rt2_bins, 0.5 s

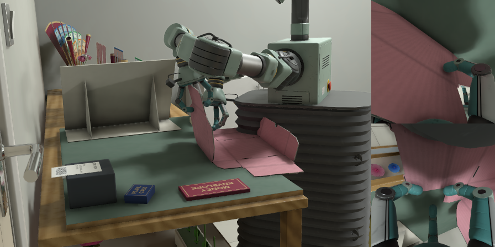R 299 170 32, -3 38 -92, -11 92 38, 45, tips 0 -31 134, 26 15 132, -26 15 133. L 261 344 139, -26 -6 -96, 96 13 -26, 42, tips 0 30 133, 26 -4 131, -26 -15 132. Base. Camera -333 1695 439, 42 -88 -23, -90 -43 -4

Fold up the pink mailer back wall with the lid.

0 128 128 126 128 129 128 173 128 128 128 128 128 128 128 128 128 133 128 134 134 112 164 177 128 128 128 130 121 130 128 128 128 128 128 128
